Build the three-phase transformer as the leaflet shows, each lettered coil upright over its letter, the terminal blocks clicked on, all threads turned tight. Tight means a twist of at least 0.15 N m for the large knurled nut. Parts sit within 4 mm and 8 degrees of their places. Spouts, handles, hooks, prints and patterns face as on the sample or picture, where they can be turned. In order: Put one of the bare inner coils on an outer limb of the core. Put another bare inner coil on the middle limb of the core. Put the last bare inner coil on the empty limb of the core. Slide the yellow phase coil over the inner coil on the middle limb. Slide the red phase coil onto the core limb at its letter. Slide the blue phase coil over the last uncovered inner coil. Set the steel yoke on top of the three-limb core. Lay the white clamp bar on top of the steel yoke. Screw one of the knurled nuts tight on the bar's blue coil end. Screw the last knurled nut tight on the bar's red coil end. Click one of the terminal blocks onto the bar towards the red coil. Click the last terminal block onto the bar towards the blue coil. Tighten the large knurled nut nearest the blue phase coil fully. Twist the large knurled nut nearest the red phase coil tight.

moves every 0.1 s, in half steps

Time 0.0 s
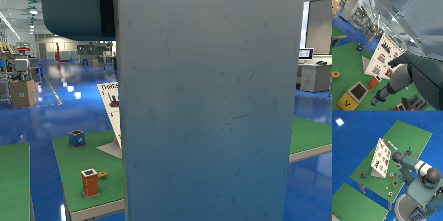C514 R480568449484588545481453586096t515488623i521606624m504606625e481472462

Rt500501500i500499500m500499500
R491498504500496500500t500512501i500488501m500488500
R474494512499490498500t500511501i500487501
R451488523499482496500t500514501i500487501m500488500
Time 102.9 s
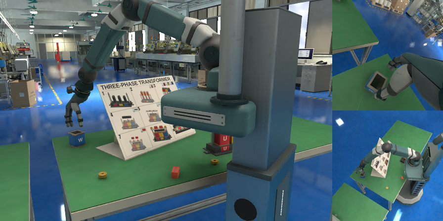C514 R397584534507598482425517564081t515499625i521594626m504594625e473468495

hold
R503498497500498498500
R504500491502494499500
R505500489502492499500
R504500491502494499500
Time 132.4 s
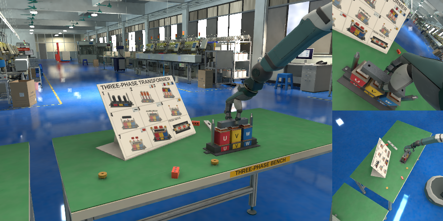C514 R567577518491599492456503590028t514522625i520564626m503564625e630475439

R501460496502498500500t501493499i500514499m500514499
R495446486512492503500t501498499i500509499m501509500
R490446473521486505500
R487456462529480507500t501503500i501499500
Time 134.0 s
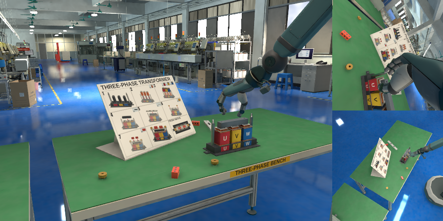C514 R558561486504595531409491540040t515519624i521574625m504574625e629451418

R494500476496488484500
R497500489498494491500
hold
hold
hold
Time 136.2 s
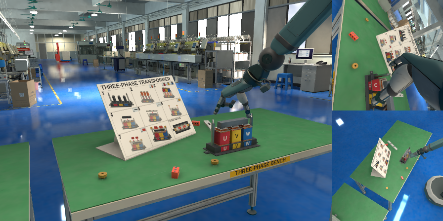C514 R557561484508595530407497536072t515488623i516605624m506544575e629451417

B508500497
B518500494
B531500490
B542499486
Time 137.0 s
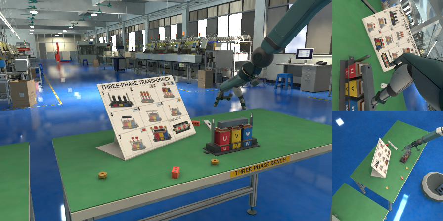C514 R563561521510595529410497542072t515488623i516605624m506544574e630451450

R501500502 B570499477
B570498477
B566498478
B561499481
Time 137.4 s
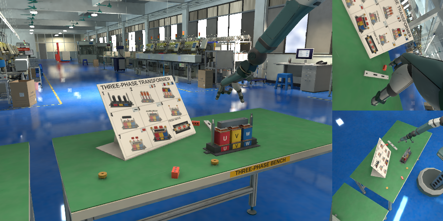C514 R572561557512595529413497549072t515488623i515605624m506544574e634451481

B554499484
R499498496 B546499485
B535499488
B523500494
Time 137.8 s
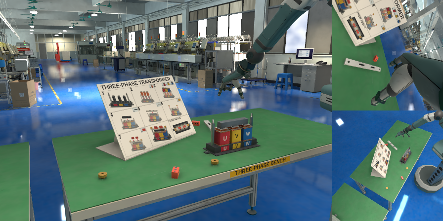C514 R579562581513595528415497552072t515488623i515605624m506544574e638451502

B511500498
hold
hold
hold
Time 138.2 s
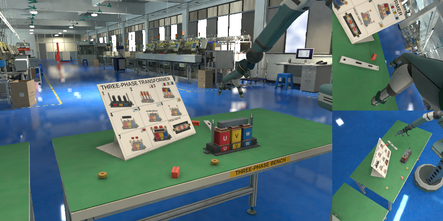C514 R579561583513595528415497552072t515488623i515605624m506544574e638451505

hold
hold
hold
hold
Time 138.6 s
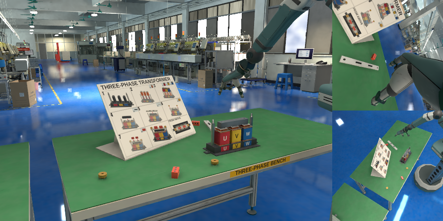C514 R580561583513595528415497552072t515488623i515605624m506544574e638451505

R486504507502496499500t500514502i499493502
R470512513505490495500t500517500i499489502
R454534519508484494500t500516497i500489501
R445554523510482494500t500511490i500489496
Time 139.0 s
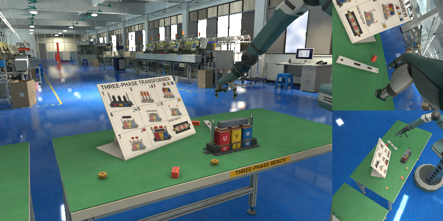C514 R573566586514593533411498545048t515506622i515593626m506544574e635455507

R445574523510482494500t501512484i500491492
R448586520510484494500t501508488i501487483
R453594515507486496500t500505492i501490486
R460594512507488496500t499502498i500500501
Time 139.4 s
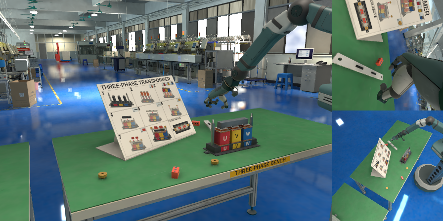C514 R564581591514591539407499537031t516515609i516578611m506544574e626472513

R466586510507490498500t500508497i500497504m500500498
R473574508507492498500t500500501i500499499m501500500
R481554503504494499500t500504500i501492493m500500499
R487536501502496499500t501507499i502489492m500500497
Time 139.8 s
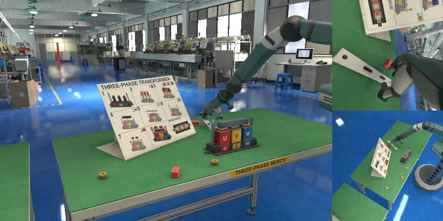C514 R558597593514589543405500531025t516519608i516574610m506544573e622487516

R494516500t500500499i499503501m500500501
Rt500495499i499505499
Ri499507499
R500500498t500496500
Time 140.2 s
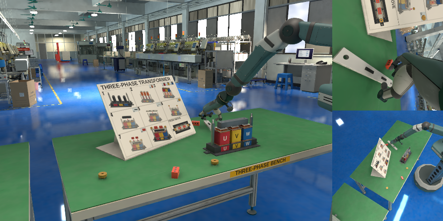C514 R558598593514589543405500530029t516517607i516577608m506544574e621489517

hold
hold
R500500500
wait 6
R498510500
R498524500
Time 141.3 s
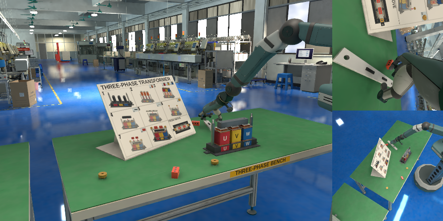C514 R557600593514589543405500530030t516516607i516578607m506544574e621490517

R498536500
R500540502
R500536500
R500524500
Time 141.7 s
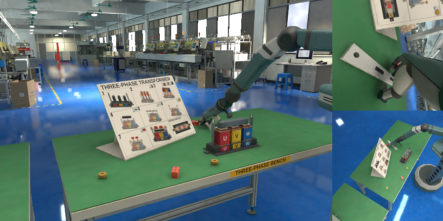C514 R557607593514589543405500530030t516516607i516578607m506544574e620496518

R500512500
hold
hold
Rt501505499i501495500
hold
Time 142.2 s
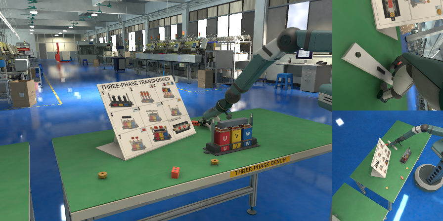C514 R557608593514589543405500530029t516517607i516577607m506544574e620497518

Rt501505500
R500502500500500500500t500503500i500495500
hold
Ri500496501
R502502499t500501500i500496501
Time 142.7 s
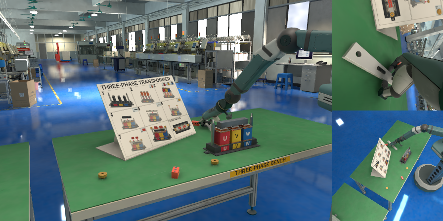C514 R557608593513589543405500530020t516522606i517571607m506544574e620498518

Rt501503500i501496501
Rt501504500i501495500
Rt500499500i500499500
Rt500501499i500497499m500500499
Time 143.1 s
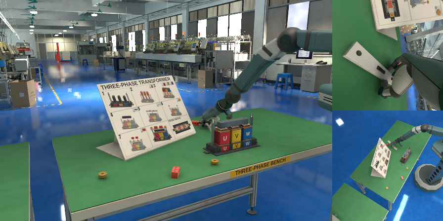C514 R557608593513589543405499530017t517524607i517568608m506544574e620497518

Rt500504499i501495498m500500497
Rt500505499
Rt501506499i501494498m500500497
Rm500500497
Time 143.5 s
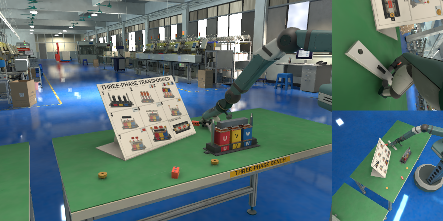C514 R557608593513589543405500530016t517524606i517567607m506544571e620497518

Ri501494498m500500497
Rm500500497
R504504501498502501500m500500497
R505506503491508502500
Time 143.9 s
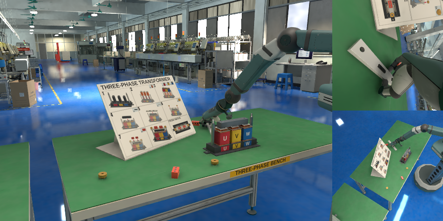C514 R557608593513589543405499531015t517525606i517567607m506544567e620497518

R505508503484516504500m500500497
R505508503480522507500
R505508503477528509500
R505508503475530510500m500501498
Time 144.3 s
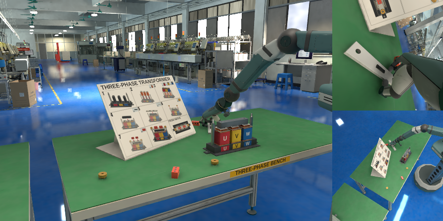C514 R557608593514595530410499544015t516525606i518567607m506544565e621499518

R504508501476532512500
R504506501478532513500
R504506501480532513500
R505506503482532514500
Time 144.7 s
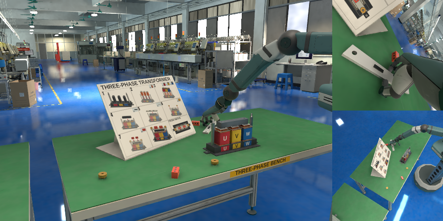C514 R557608592509599512421500562016t517525606i518567607m506545563e621500519

R506506501481532516500
R504506501483532516500
R504506501483532516500
R504506501485532517500
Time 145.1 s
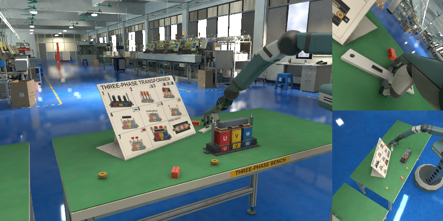C514 R557609592499600500437500578015t516526606i518567607m506545563e622500520

R504506501485532519500
R504506501486532521500
R504506499488532522500
R502506499490530522500
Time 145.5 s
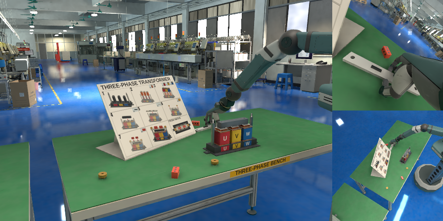C514 R557609592485599493456500590015t516526606i518567607m506545563e623499520

R502506499491526518500
R502506500494518515500
R502506500498512510500t501504499i500494499
R500506500
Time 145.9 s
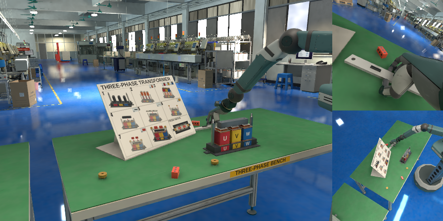C514 R557609592473596491469500595014t517527605i517566607m506545563e623498520

hold
hold
hold
R500500500
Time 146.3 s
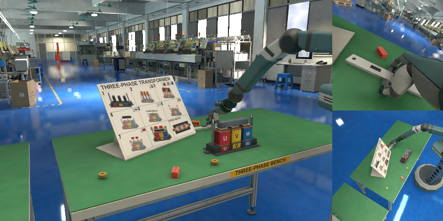C514 R557608592473596491469500595014t517527606i517566608m506545563e623498520

hold
hold
R500502500
Ri501495498
Rt500502499i500498499
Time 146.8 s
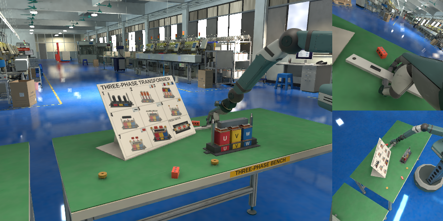C514 R557608592473596491469500595014t517527606i517566608m506545563e623498520

Rt500499500i500501500
Rt500497500i500503500
Rt499494502i499504500
Rt498491502i499509500m500499504
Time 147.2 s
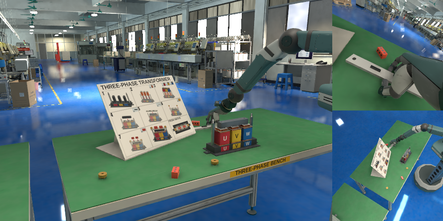C514 R557608592473596491469500595017t517525606i517568608m506545563e623498520

Rt498490501i499510500m500500506
Rt497491500i499505500m500500506
Rm500500506
Rt499495499i500499500m500499505
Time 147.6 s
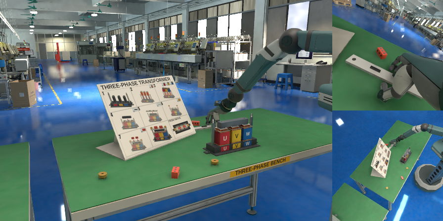C514 R557608592472596491469500595029t516517607i516577608m506544570e623498520

Ri500499500m500499504
Rt500497499
Rt500498499
hold
R500506498501496496500t500499499
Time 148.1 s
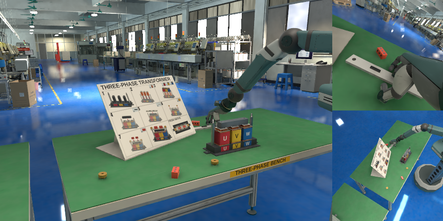C514 R557608592473596491469500595029t516516607i516576608m506543574e623498520

R500510498502490492500
R498512500504486491500t500499499
R498514500504486491500
Rt499499499
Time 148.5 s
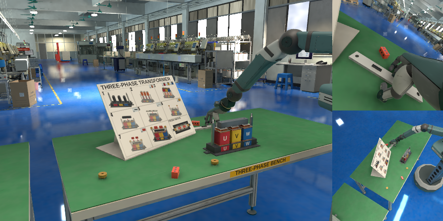C514 R556608591480598491461500592028t517517607i516576608m506543574e623499520

R500514500501496496500t499499499
Rt499500499
hold
Rt499501499i500498500
Rt500505500i501495500
hold
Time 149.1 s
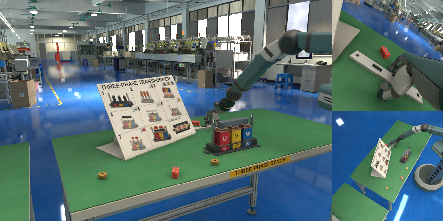C514 R556608592481598491460500592026t517518606i516575607m506543574e623499520

Ri501495500
Ri500495500
Rt499504500i500495500
Rt499499501i500496501
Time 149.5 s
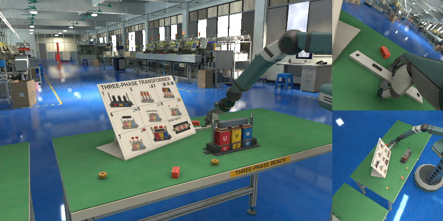C514 R556609592481598491460500592020t517521606i517567607m506543574e623499520

Ri500496501
Ri500496501
Ri501495500
Ri501495500
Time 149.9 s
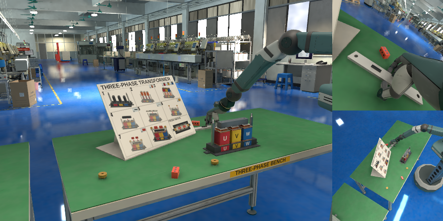C514 R556609592480598492461500592019t517520606i518563608m506543574e623500520

Ri501495500
Rt499500501i500499500
Rt499504500i500498499m500500499
Rt500507499i501495497m500500497
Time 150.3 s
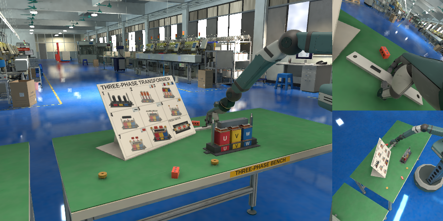C514 R556609592481598491461500592017t517520606i518561608m506543574e623499520

Rt500508498i501493496
Rt500508498i502490496m500500497
Rm500500497
Rm500500497
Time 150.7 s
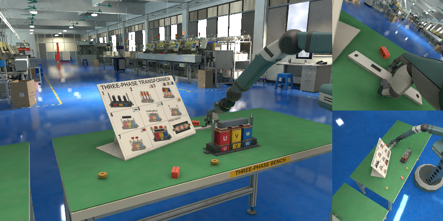C514 R556608592480598492460500592014t519525607i519563609m507543569e623499520

hold
Rm500500497
hold
R500508498
R500498498m500500497
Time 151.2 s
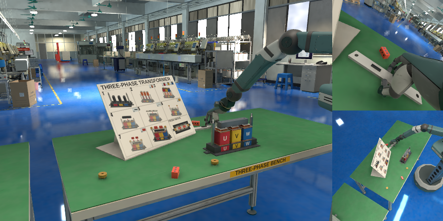C514 R556608592480598492460500592013t519525607i519563609m507543566e623499520

R502478499500500500500
R502454500t498504497m500501498
R506422501503500503500i501488494m500501499
R508402500505502505500t498502497i500489494
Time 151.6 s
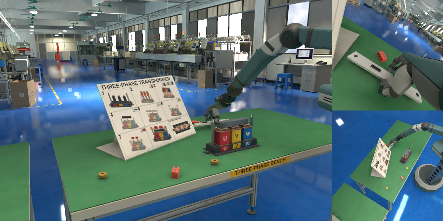C514 R557600592480598492461499592014t518525607i519563610m507544563e624491519

R511390499507502506500t499503497i501488494m500501499
R513388499509500506500t499504497
R515388498511500507500
R519390497510502509500t499505497
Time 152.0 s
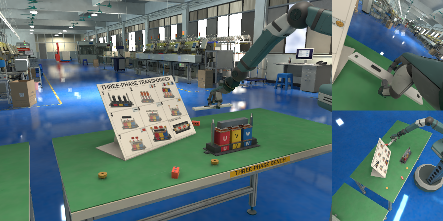C514 R559578592475597499462491592014t518525607i518563609m507545562e628472515

R526400496514504512500i502488494
R533416494519504515500
R531444493519502513500
R525472492516502510500
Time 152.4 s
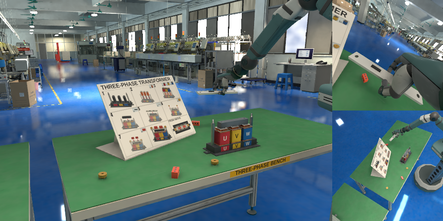C514 R564561591467594510465478591014t518525608i518563609m507545562e634458510

R514492495509502506500
hold
hold
hold
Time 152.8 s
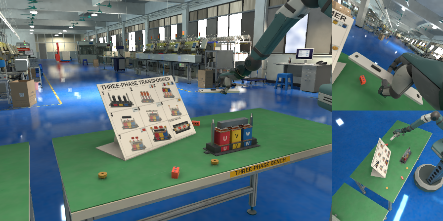C514 R567559591464592515466472590014t518525608i518563609m507545562e635457509

B495500503
B483500511
B468499521
B454499530
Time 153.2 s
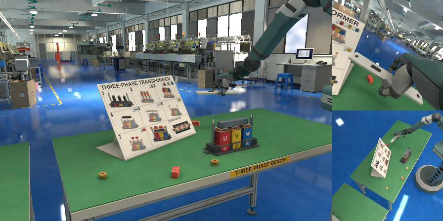C514 R560560578463592513463473589014t518525608i518563609m507545562e633457502

R500496494 B444498536
B438498539
B438498540
B441498536
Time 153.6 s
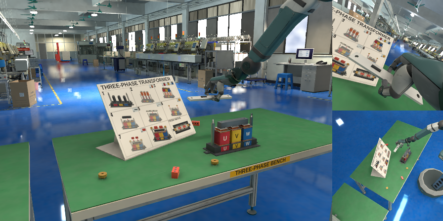C514 R546559540462592509454472584014t518525608i518563609m507545562e626457473

R502498500500500500500 B449498533
B461499525
B476499515
R502502507
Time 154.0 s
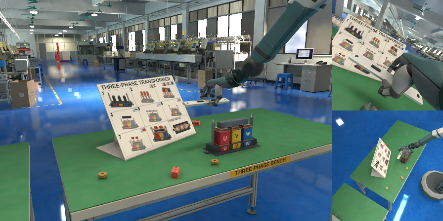C514 R539559517461592507448472581014t518525608i518563609m507545562e623457452

hold
hold
hold
hold
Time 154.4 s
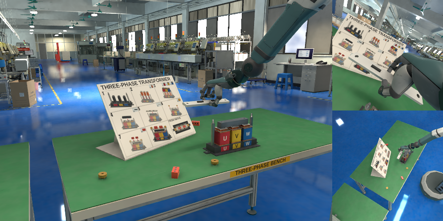C514 R539559517462592507448472581014t518525608i518563609m507545562e624457452

hold
hold
R516498502498502500500
R532494504497504497500
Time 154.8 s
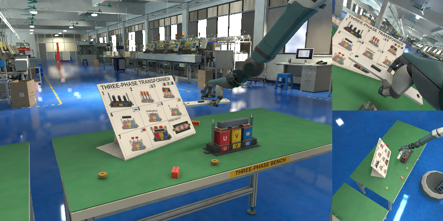C514 R541559518462592507449473582014t518525608i518563609m507545562e624456452

R550492507493506494500
R556492506493508494500
R550494505493508494500
R536496505
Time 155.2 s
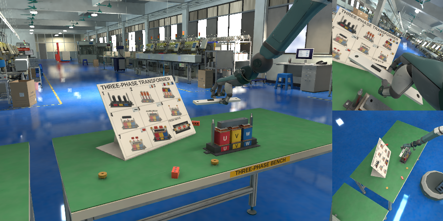C514 R551558519466594504452479585014t518525608i518563609m507545562e629452452

R518496503497502497500
hold
hold
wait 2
B501500501
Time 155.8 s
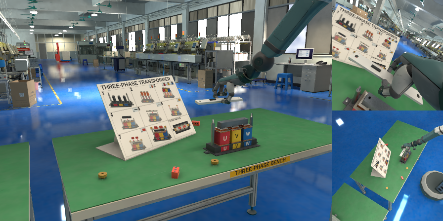C514 R553558519467594504453480586014t518525608i518563609m507545562e630451452

B509500511
B524501529
R498502501 B538502548
B544503558
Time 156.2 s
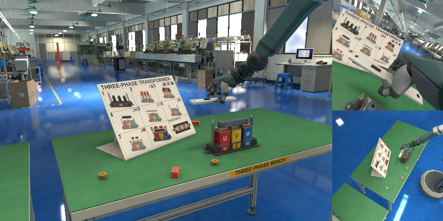C514 R544558518466594502447480583014t518525608i518563609m507545562e625451457

B539502551
B527501536
Rt497504496i502488493
R504496499
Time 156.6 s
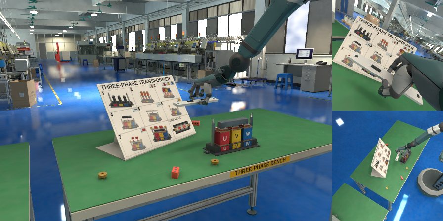C514 R528558516466594498439480577014t517525608i518563609m507545562e616451462

hold
hold
hold
hold
